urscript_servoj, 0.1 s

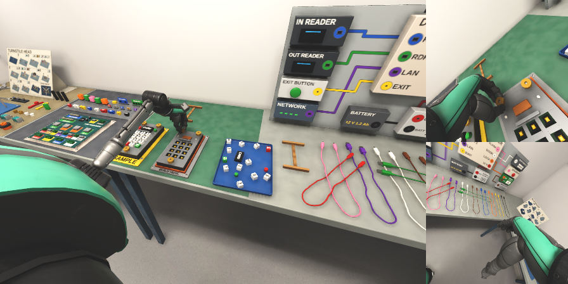R joints 118 106 -67 134 -89 103 -137, 288 -397 363, -1 1 -100, 94 -34 -1, 96, tips 15 -12 123, 21 106 124, 4 106 125, -13 107 122, -28 104 102. L joints 26 46 0 76 41 -66 3, 553 525 50, 1 0 -100, -97 -23 -1, 13, tips 17 -32 124, 23 -62 126, 4 -59 125, -10 -43 56, -22 -42 51. Torso joints 321. Base. Camera 96 48 506, 64 43 -64, 54 -84 -3
servoj([2.0573, 1.8555, -1.1731, 2.3355, -1.5526, 1.7957, -2.3889]) # right
rq_move(0) # right
set_thumb([0.015, -0.012, 0.123]) # right
set_index([0.021, 0.106, 0.124]) # right
set_middle([0.004, 0.106, 0.125]) # right
set_ring([-0.013, 0.107, 0.122]) # right
set_little([-0.028, 0.104, 0.102]) # right
servoj([0.4608, 0.8109, 0.0086, 1.3210, 0.7209, -1.1547, 0.0472]) # left
rq_move(220) # left
set_thumb([0.017, -0.032, 0.124]) # left
set_index([0.023, -0.062, 0.126]) # left
set_middle([0.004, -0.059, 0.125]) # left
set_ring([-0.010, -0.043, 0.056]) # left
set_little([-0.022, -0.042, 0.051]) # left
set_torso([0.321])
set_base([0.000, 0.000, 0.0000])

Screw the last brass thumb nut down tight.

servoj([2.0568, 1.8577, -1.1745, 2.3341, -1.5534, 1.7936, -2.3919]) # right
servoj([0.4645, 0.8116, 0.0073, 1.3234, 0.7288, -1.1619, 0.0421]) # left
rq_move(254) # left
set_thumb([0.019, -0.032, 0.124]) # left
set_index([0.023, -0.061, 0.126]) # left
set_middle([0.004, -0.059, 0.124]) # left
set_base([0.000, 0.000, 0.0003])
